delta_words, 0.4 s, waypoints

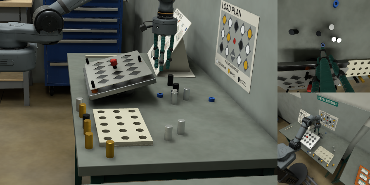R 120 527 1838, 0 100 0, 80 0 -60, 38. Base. Camera 1483, 2 33 94, 100 -5 0

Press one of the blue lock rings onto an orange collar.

R down 63
